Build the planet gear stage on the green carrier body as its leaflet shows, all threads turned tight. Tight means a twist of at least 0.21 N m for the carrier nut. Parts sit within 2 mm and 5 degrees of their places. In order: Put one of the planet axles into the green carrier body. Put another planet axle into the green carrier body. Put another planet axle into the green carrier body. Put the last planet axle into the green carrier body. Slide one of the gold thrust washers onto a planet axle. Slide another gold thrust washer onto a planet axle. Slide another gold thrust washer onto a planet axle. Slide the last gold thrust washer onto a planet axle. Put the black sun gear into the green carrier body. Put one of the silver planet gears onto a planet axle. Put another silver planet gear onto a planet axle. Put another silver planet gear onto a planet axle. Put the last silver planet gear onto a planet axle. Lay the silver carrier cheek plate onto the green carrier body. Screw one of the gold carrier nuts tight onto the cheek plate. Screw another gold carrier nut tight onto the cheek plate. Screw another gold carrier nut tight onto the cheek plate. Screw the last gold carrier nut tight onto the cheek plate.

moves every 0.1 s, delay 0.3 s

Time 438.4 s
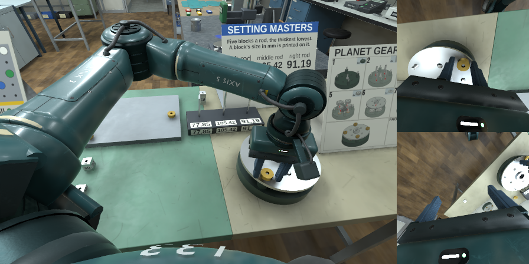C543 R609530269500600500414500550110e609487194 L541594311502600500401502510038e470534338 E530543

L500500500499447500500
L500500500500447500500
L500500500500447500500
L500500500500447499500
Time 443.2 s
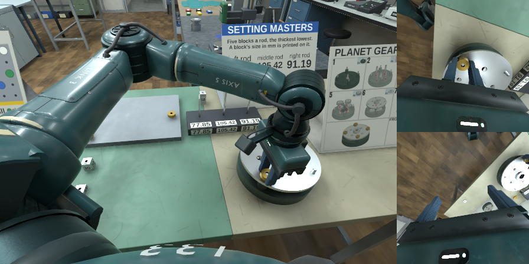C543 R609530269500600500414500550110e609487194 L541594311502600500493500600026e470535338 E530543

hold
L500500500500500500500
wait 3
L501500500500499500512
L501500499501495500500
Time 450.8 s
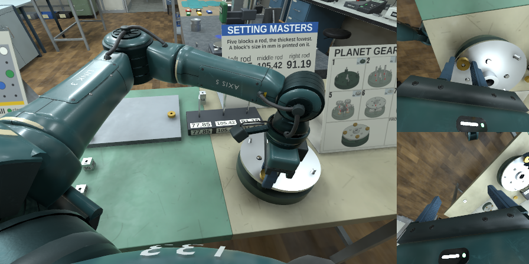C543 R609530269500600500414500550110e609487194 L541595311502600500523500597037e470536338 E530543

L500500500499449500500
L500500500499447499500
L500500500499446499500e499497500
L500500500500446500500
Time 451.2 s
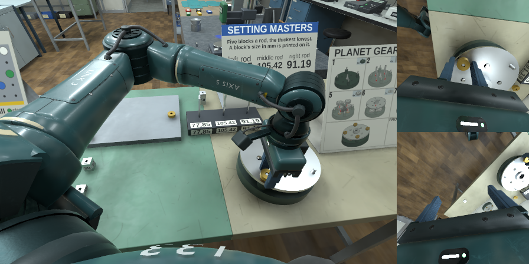C543 R609530269500600500414500550110e609487194 L541595311502600500491500600037e470536338 E530543

L500500500499447500500
L500500500499447500500
L500500500499447500500
L500500500500447500500e499496500
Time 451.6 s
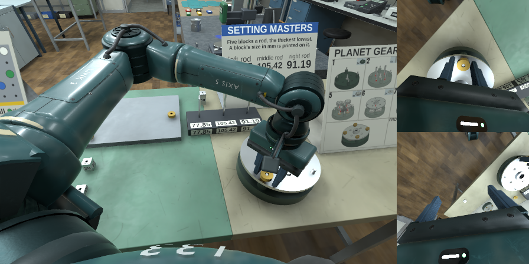C543 R609531269500600500414500550110e609487194 L541595311502600500423501564037e470535338 E530543

L500500500500446499500
L500500500500447499500
L500500500499447500500
L500500500499447500500
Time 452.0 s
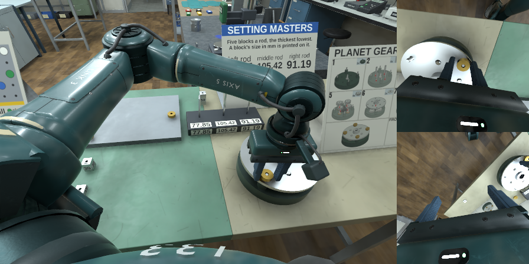C543 R609530269500600500414500550110e609487194 L541595311502600500400502492037e470534338 E530543

L500500500499447500500e502496499
L500500500500446500500
L500500500500447500500
L500500500500447499500
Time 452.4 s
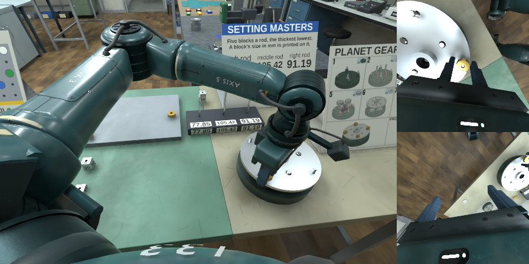C543 R609530269500600500414500550110e609487194 L541595311502600500435501424037e470534338 E530543

L500500500499447499500
L500500500499446500500
L500500500499446500500e502496499
L500500500500447500500
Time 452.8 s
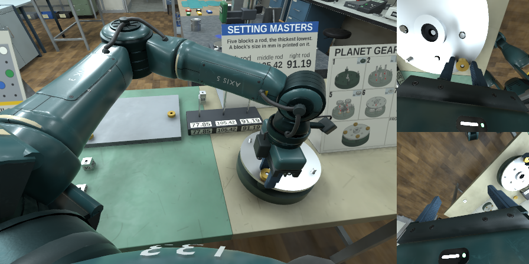C543 R609530269500600500414500550110e609487194 L541595311502600500508500400037e470532338 E530543

L500500500500447500500
L500500500500446500500
L500500500499447500500
L500500500499447500500e501495499
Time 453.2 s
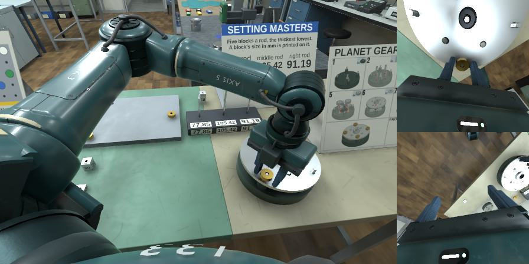C543 R609530269500600500414500550110e609487194 L541595311502600500576498435037e470531338 E530543

L500500500500447500500
L500500500500450500500
L500500500500469499500
L500500500500488500500
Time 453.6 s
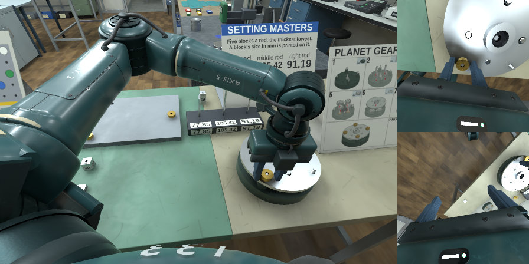C543 R609530269500600500414500550110e609487194 L541595311502600500600498508037e470530338 E530543

hold
L500500500500500500481
hold
hold
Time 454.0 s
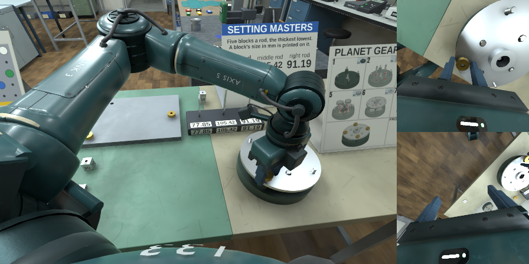C543 R609530269500600500414500550110e609487194 L541595311502600500585498553037e470529337 E530543

hold
L501500500500504500500
L501500500500522500500
L501500500500541500500
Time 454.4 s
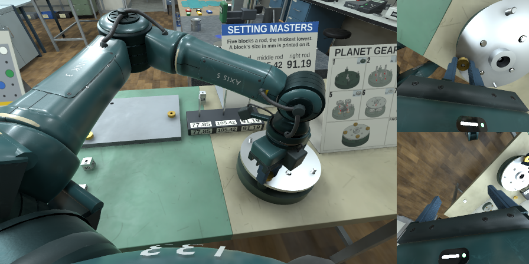C543 R609530269500600500414500550110e609487194 L541595311502600500584498553026e470529337 E530543

L501500500500551500500
L501500500501553500500
L501500500501554500500
L501500500501554500500
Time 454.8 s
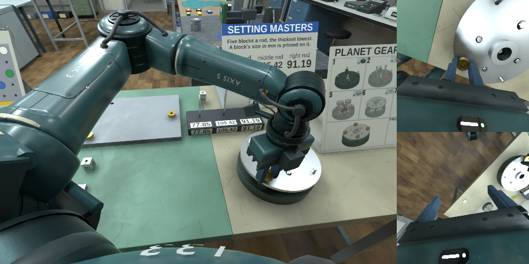C543 R609530269500600500414500550110e609487194 L541595311502600500597498526026e470530338 E530543

L501500500501554500500e500499500
L502500500501554500500
L502500500501554500500
L502500500501554500500
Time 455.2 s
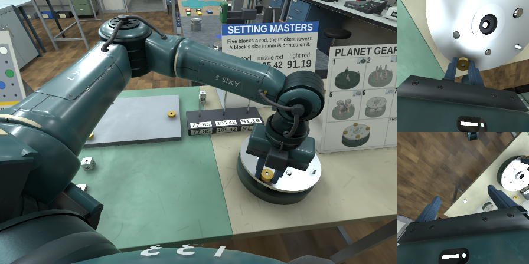C543 R609530269500600500414500550110e609487194 L541595311502600500587498451026e470532338 E530543

L502500500501553500500
L502500500501553500500
L502500499501554499500
L502500499501554499500
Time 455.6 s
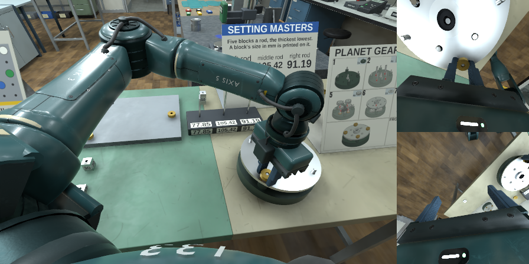C543 R609530269500600500414500550110e609487194 L541595311502600499527499404026e470533338 E530543

L502500499501554499500e500499500
L502500499501554499490
L502500499501554499500
L502500499501554499500
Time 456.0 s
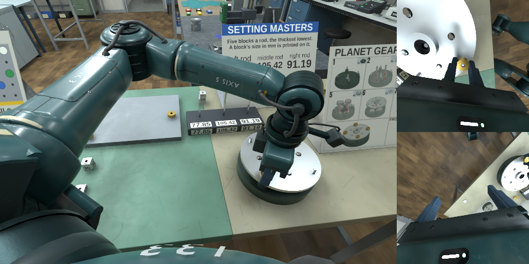C543 R609530269500600500414500550110e609487194 L541595311501600499452500412026e470534338 E530543

L502500498501554499500
L502500498501554499500
L501500498501554499500
L500500500500491500500
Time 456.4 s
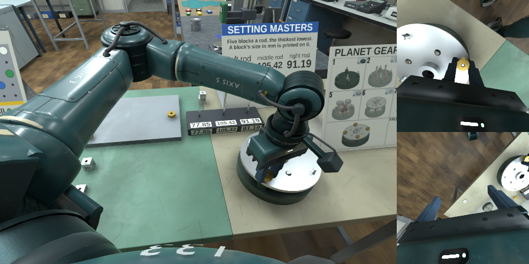C543 R609530269500600500414500550110e609487194 L541595312501600499404501472026e470534338 E530543

hold
hold
hold
hold
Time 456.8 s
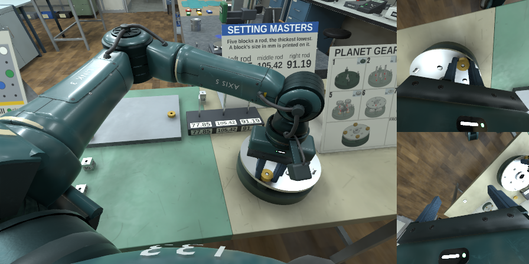C543 R609530269500600500414500550110e609487194 L541595312502600500402501518026e470535338 E530543

L500500500500509500500
L500500500500517500500
L500500500500514500500
L500500500500507500500
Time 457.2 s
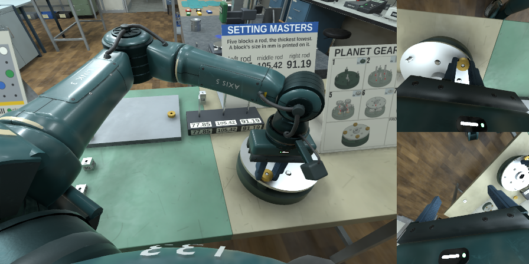C543 R609530269500600500414500550110e609487194 L541595312501600500400501503026e470535338 E530543

hold
hold
L500500500500502500512
hold
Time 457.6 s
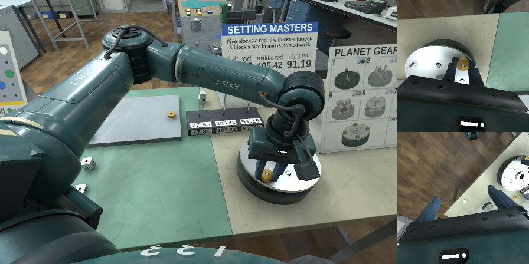C543 R609530269500600500414500550110e609487194 L541595312501600500401501517026e470536338 E530543

hold
hold
L500499500
L500492500
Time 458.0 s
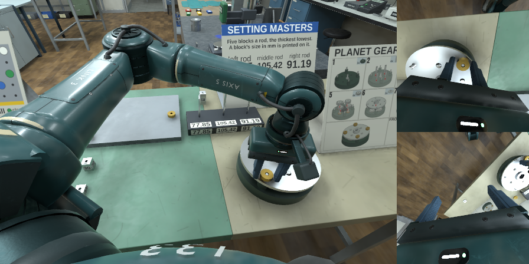C543 R609530269500600500414500550110e609487194 L541595312501600500402501518038e470536338 E530543

L497485501500499500500
L484480506500493500500
L468481511500485500500
L454487516500476500500e451491503
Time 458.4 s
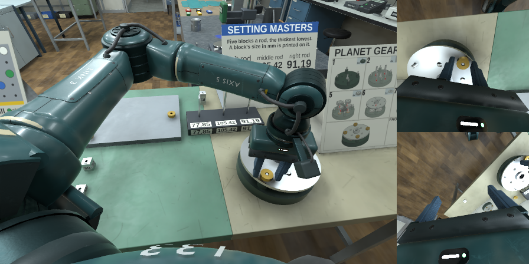C543 R609530269500600500414500550110e609487194 L541593312501600500402501519038e470535338 E530543

L447495518499469500500e441495500
L444499519499467500500
L444500519500469501504
L445500519500470501500
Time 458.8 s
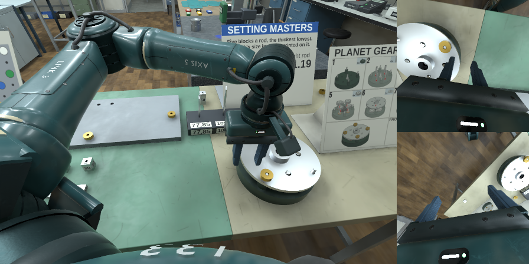C543 R609530269500600500414500550110e609487194 L526586317502600500400502492038e456531339 E530543

L445500519500469501500
L444500519499469501500
L444500518499470501500
L444500518500470501500
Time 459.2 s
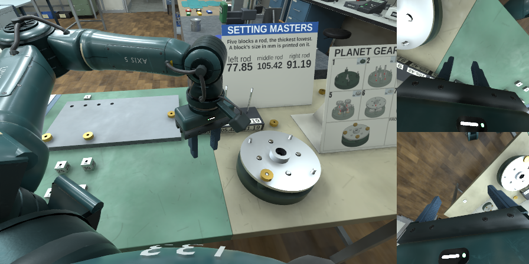C543 R609530269500600500414500550110e609487194 L502586325502600500415501448042e430532335 E530543

L444500519500469501500
L445500519500469500500
L445501519500470501500
L445501519500470501500
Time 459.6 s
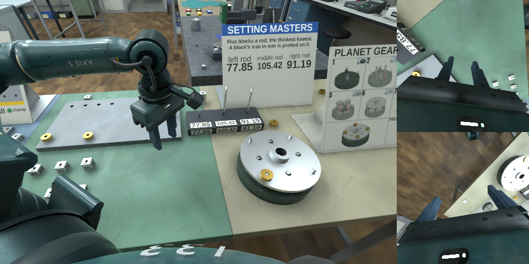C543 R609530269500600500414500550110e609487194 L478586333501600500446500416042e406536323 E530543

L445500519500470501500
L445500519500470501500e481507467
L445500519500469500500e486509471
L445501519499468500500e490508476
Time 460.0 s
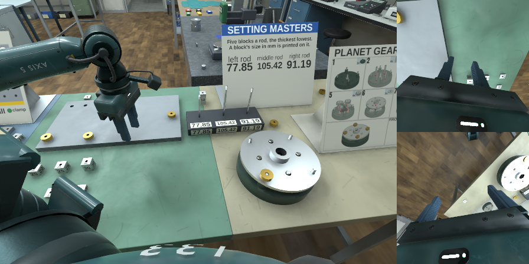C543 R609530269500600500414500550110e609487194 L454586341501600500489500401042e390539306 E530543

L446502519500467501500
L452506517500470501500
L460511513500476501500
L472516510500486501500
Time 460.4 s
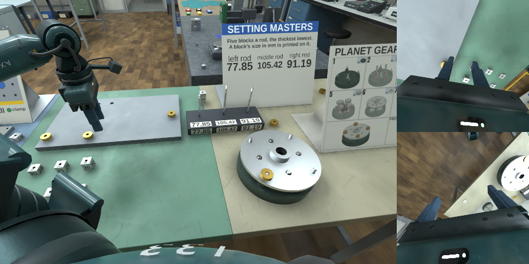C543 R609530269500600501414500550110e609487194 L430586350502600499535499406042e383543293 E530543

L484519506
L493513503
hold
hold
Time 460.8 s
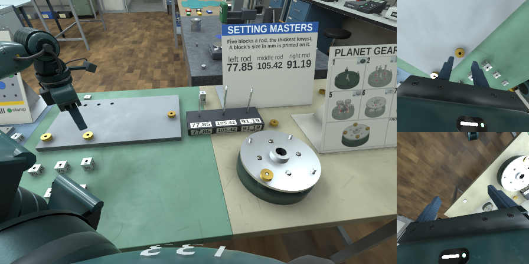C543 R609530269500600500414500550110e609487194 L415592355501600499561498421042e381543288 E530543

hold
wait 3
L501513502
L502526503
L502529502e501501502
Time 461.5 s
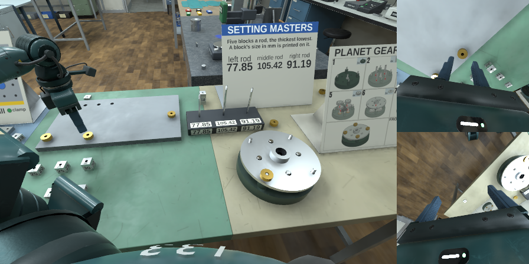C543 R609530269500600500414500550110e609487194 L414594355501600499561499420042e381543288 E530543

L501525501e501503502
L501514500
L500505500500500500475
hold
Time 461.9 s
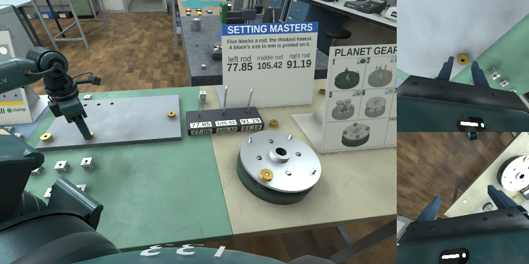C543 R609530269500600500414500550110e609487194 L415602356501600499561499420042e381543288 E530543

hold
hold
hold
hold
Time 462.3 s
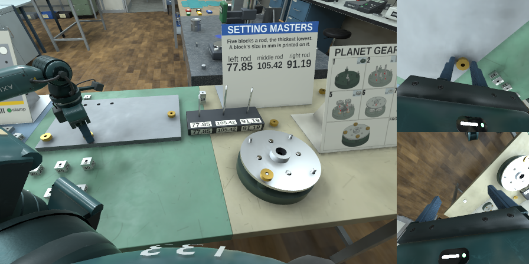C543 R609530269500600500414500550110e609487194 L415606356501600499561499420032e381543289 E530543

L500499500
L500495500
L501487500
L506470500
L513457499500498500500
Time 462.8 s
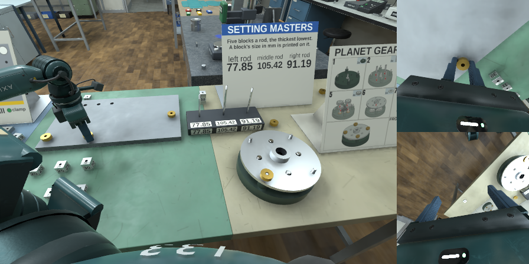C543 R609530269500600500414500550110e609487194 L415606356501600499561499420028e382543289 E530543

L530459498500488500500
L547470497500478500500
L558485496500474501500
L562495495500474501500
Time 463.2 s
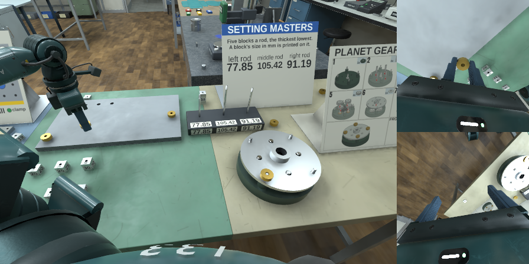C543 R609530269500600500414500550110e609487194 L419592356501600500563499423028e382543289 E530543

L562500494500474500500
L563500495500474499500
L563500495500474500500e531490538
L563500495500474500500e535489538
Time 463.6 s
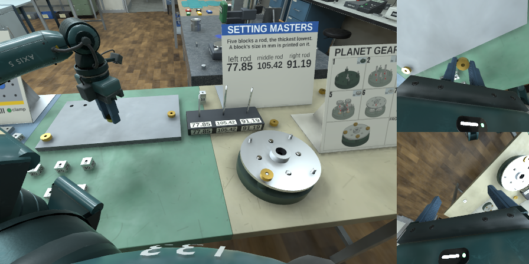C543 R609530269500600500414500550110e609487194 L443586354500600500587500451028e387540301 E530543

L562499495500474500500e540488537
L563500495500474500500
L563499496500474500500
L563500495500474499500
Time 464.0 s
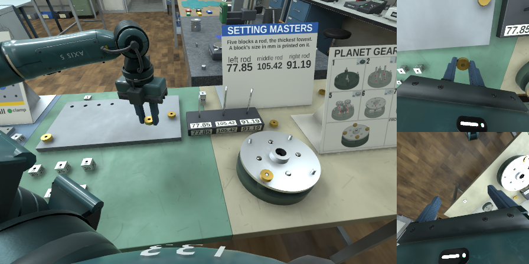C543 R609531269500600500414500550110e609487194 L470587351500600500599499486028e400537318 E530543

L562500495501475499500
L562500495501475500500
L563500495500474500500e558492515
L563500495500474500500
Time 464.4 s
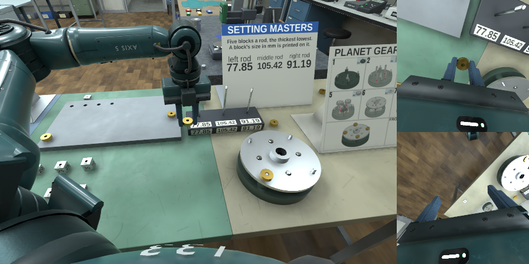C543 R609530269500600500414500550110e609487194 L497587349501600499597500524028e421533332 E530543

L563499495501474500500
L563499495501474499500
L563500496501474499500
L563500496500475499500
